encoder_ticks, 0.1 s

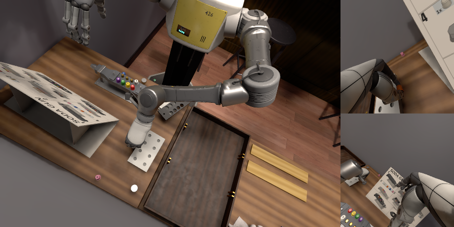R joints 90 81 -42 109 -91 98 -130, 514 -258 374, 0 0 -100, 100 0 0, 104, tips 9 -10 133, 25 112 135, 7 113 135, -11 113 131. L joints 98 30 -104 98 56 -63 105, 698 -44 47, 0 0 -100, -100 -2 0, 4, tips 16 -35 134, 17 -63 136, 7 -49 68, -11 -46 60. Torso joints 654. Base. Camera 882 40 766, -46 1 -89, -34 92 19
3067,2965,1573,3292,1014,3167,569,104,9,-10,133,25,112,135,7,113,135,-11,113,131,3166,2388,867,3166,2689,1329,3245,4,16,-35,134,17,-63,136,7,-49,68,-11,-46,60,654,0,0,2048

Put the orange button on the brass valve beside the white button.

3067,2966,1573,3292,1015,3166,569,104,9,-10,133,25,112,135,7,113,135,-11,113,131,3177,2388,875,3168,2705,1315,3247,0,17,-50,130,20,-48,130,7,-48,68,-11,-46,60,654,0,0,2048
